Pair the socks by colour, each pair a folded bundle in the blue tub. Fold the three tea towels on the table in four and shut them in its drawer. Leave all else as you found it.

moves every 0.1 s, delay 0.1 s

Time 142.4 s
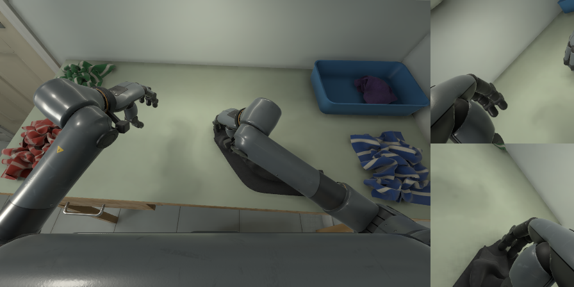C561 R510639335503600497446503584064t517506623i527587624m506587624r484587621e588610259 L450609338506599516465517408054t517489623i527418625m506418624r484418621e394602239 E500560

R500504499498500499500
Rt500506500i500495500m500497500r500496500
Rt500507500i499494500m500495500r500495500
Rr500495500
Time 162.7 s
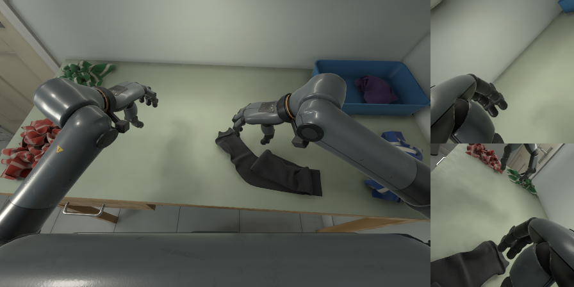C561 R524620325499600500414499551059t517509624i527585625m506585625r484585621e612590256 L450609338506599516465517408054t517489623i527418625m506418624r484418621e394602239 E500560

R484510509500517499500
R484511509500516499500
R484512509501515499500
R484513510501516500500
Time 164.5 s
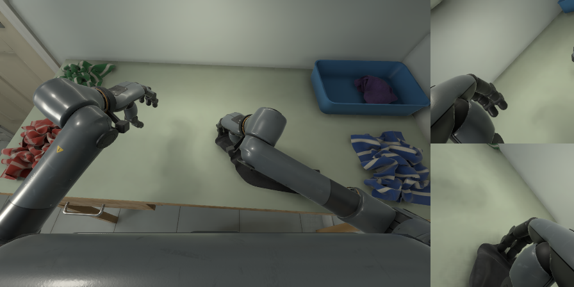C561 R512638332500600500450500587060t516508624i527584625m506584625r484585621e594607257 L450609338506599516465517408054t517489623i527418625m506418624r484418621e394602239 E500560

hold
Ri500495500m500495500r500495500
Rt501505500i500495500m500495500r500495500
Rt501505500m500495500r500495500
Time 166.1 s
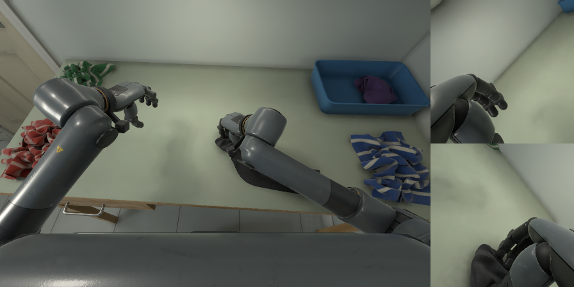C560 R512638332500600500450500587030t516517624i525568624m506560625r487556621e594607257 L450609338506599516465517408054t517489623i527418625m506418624r484418621e394602239 E500560

Rt501503500i500496501m500495500r500495500
Ri500496500m500494499r501494500
Ri499494500m500494500r501494500
Ri499493499m500494499r500495500
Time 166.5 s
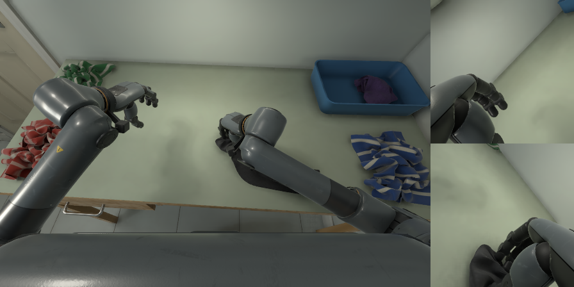C561 R512638332500600500450500587027t516517624i525566625m506556625r487551621e594607257 L450609338506599516465517408054t517489623i527418625m506418624r484418621e394602239 E500560

Rm500494500
Ri499493499m500494499
Rm500494500
Ri500495500
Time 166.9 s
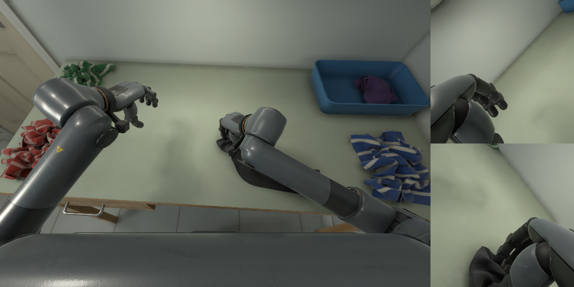C561 R512638332500600500450500587020t517517624i525559624m506550625r487548621e594607257 L450609338506599516465517408054t517489623i527418625m506418624r484418621e394602239 E500560

Ri500496500
Ri500496500m500499499
Ri500495500
Ri500495500
Ri499494499
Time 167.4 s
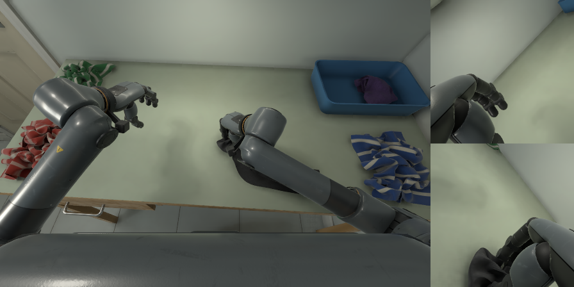C561 R512638332500600501450500587017t517518624i524554626m506549625r487548621e594607257 L450609338506599516465517408054t517489623i527418625m506418624r484418621e394602239 E500560

Rt500509500
Rt501520497i499492497m500496498
Rt502530493i499488495m500493497
Rt504536488i499485493m500490495
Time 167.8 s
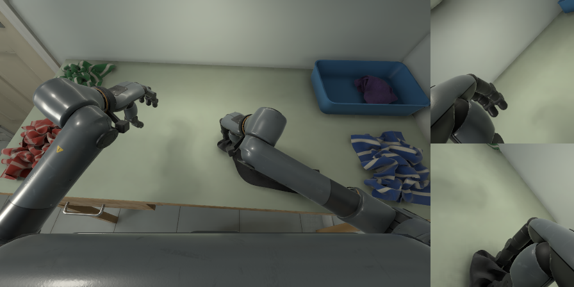C560 R512638332500600500450500587002t516528623i523547623m506547624r487548621e594607257 L450608338506599516465517408054t517489623i527418625m506418624r484418621e394602239 E500560

Rt504530489i499487494m500492496
hold
Rt504530489i499487494
Rt504531489i499486494
hold
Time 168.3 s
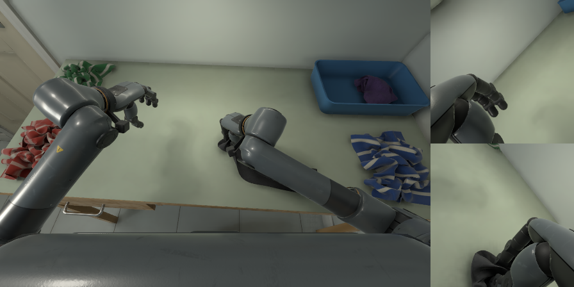C560 R512638332500600500450500587001t516529623i523546623m506547624r487548621e594607257 L450609338506599516465517408054t517489623i527418625m506418624r484418621e394602239 E500560

Rt504531488i499485492
Rt504532488i499486493
hold
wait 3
R502500500500498500500
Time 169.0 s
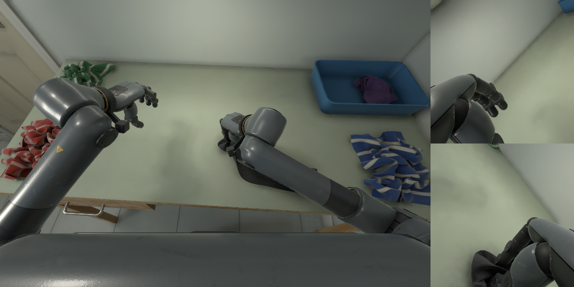C560 R512638332500600500450500587001t516529624i523546624m506547625r487548621e594607257 L450609338506599516465517408054t517489623i527418625m506418624r484418621e394602239 E500560

R503496499500495500500
R506488497500491500500
R508480495500487500500
R509477494500484500500
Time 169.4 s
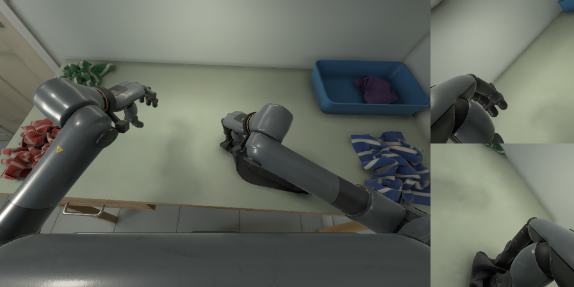C561 R515632330501600500437500578001t516530624i523547624m506547625r487548621e599603258 L450609338506599516465517408054t517489623i527418625m506418624r484418621e394602239 E500560

R509478495500485500500
R507484496500489500500
R504490497500493500500
hold
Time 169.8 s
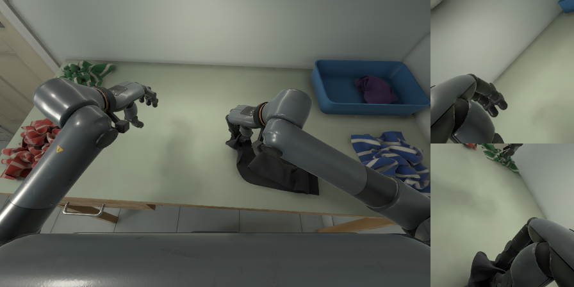C561 R518626328501600501426500568001t516530624i523547624m506547625r487548621e605597259 L450609338506599516465517408054t517489623i527418625m506418624r484418621e394602239 E500560

R500499500499499500500
R500500500
hold
hold
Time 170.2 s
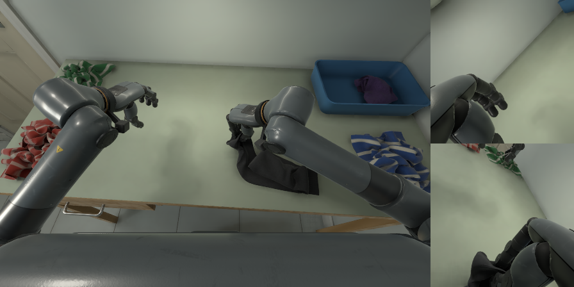C561 R518626328500600500426500567001t516530624i523547624m506547625r487548621e605596260 L450609338506599516465517408054t517489623i527418625m506418624r484418621e394602239 E500560

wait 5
R502498499500498500500
R504495498500495501500
R507492496501490501500
R510489493501486501500
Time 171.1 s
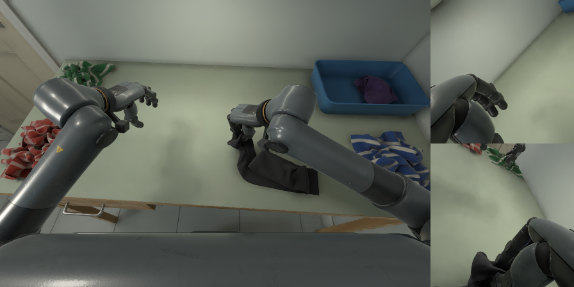C561 R519625328500600500423499563001t516530624i523547624m506547625r487548621e608594259 L450609338506599516465517408054t517489623i527418625m506418624r484418621e394602239 E500560

R513488491500484501500
R514490491500484501500
R515492490500484501500
R516493489500484501500
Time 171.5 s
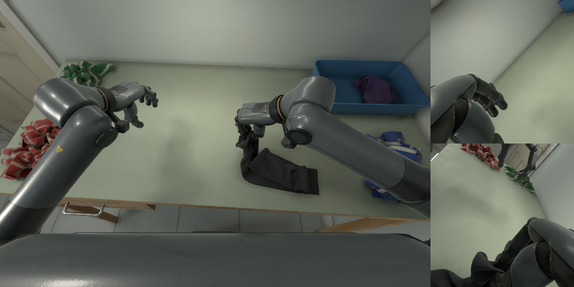C561 R524620324498600501410498543000t516530624i523547624m506547625r487548621e615585257 L450609338506599516465517408054t517489623i527418625m506418624r484418621e394602239 E500560

R517494489500484501500
R517495489500484501500
R517497488500484501500
R518498487500485502500
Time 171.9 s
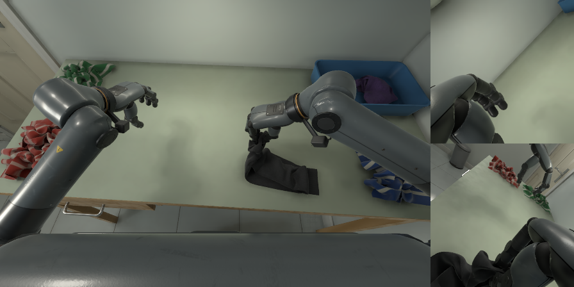C561 R531618319496600502402496520000t517530624i523547624m506547625r487548621e620578253 L450609338506599516465517408054t517489623i527418625m506418624r484418621e394602239 E500560

R520499486500490504500
R523501485500494507500
R524503484500496508500
R525505483500496508500
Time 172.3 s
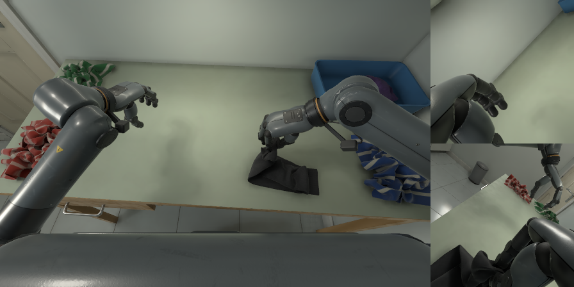C561 R540618313488599502401488506000t517530624i523547624m506547625r487548621e623573241 L450609338506599516465517408054t517489623i527418625m506418624r484418621e394602239 E500560

R526506483499496508500
R525507484499497508500
R523509484500498508500
R521512485500498508500
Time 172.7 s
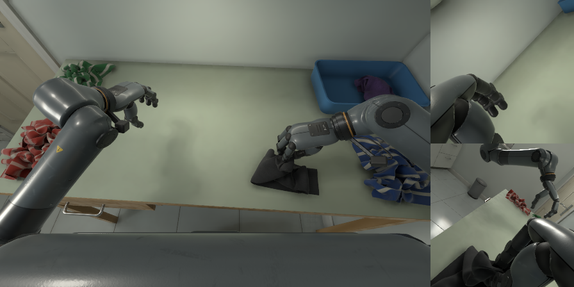C561 R551620305475597501403475502000t517531624i523547624m506547625r487548621e622574226 L450609338506599516465517408054t517489623i527418625m506418624r484418621e394602239 E500560

R520516486499499508500
R518519488499500507500
R513516491499500505500
R507510494499499503500
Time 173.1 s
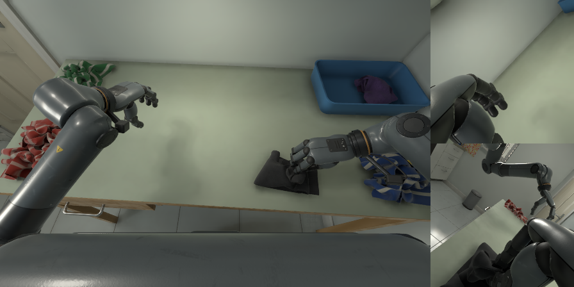C561 R558627299464593501407464501000t517531624i523547624m506547625r487548621e619578218 L450609338506599516465517408054t517489623i527418625m506418624r484418621e394602239 E500560

R503505497
R501501500500500500500
hold
R500500500
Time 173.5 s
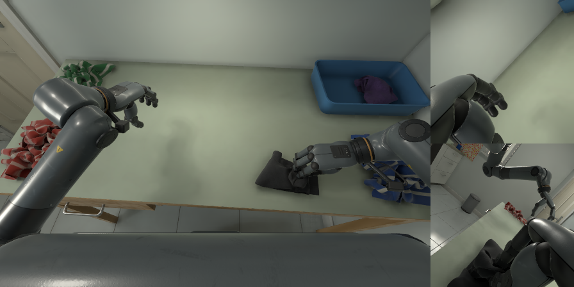C561 R560629298462593501407462501000t517531624i523547624m506547625r487548621e618578217 L450609338506599516465517408054t517489623i527418625m506418624r484418621e394602239 E500560

hold
Rt503528490i499486493m500493496r500501500
Rt502515495i500499499m500505499r499511501
Rt500494500i502520502m500518501r498522501
Rt500480501i503532501m500530500r497533501
Rt500476501i503530500m500525500r498523499
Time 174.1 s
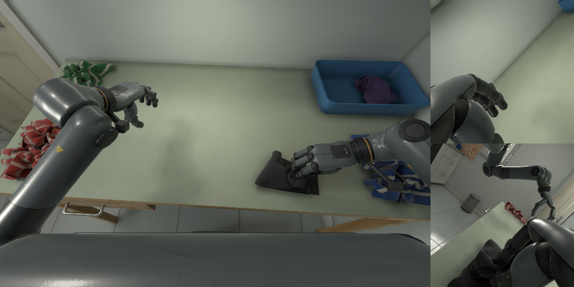C561 R560629298462593501407462501021t517527624i525564626m506564626r486569623e618578217 L450609338506599516465517408054t517489623i527418625m506418624r484418621e394602239 E500560

Rt500485500i502518499m500513499r499511499
Ri501506499m500507499r500503499
Ri500501500
Rm500503500
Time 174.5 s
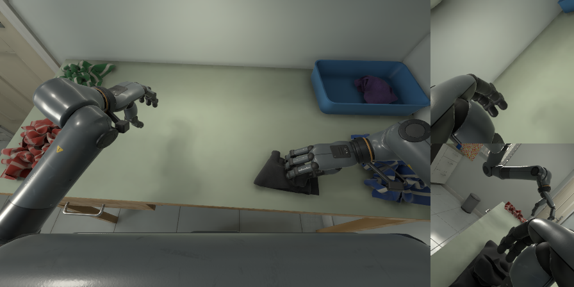C561 R560629298462593501407462501052t517512624i527581625m506580624r484581621e618578217 L450609338506599516465517408054t517489623i527418625m506418624r484418621e394602239 E500560

hold
Rt500501500
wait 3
R502495500
R504490500500500499500
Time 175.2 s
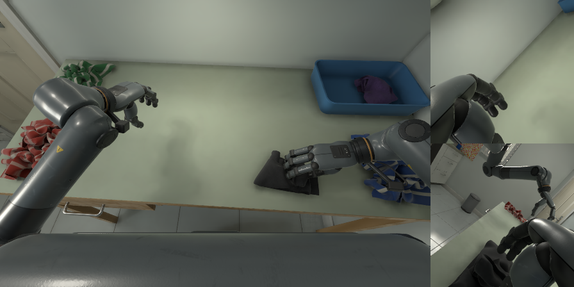C561 R560628298462593501407462501052t517513623i527581625m506581625r484581621e619578217 L450609338506599516465517408054t517489623i527418625m506418624r484418621e394602239 E500560

R508482500500500498500
R512477501500500497500
R514477503500500496500e506486501
R515481507500501494500
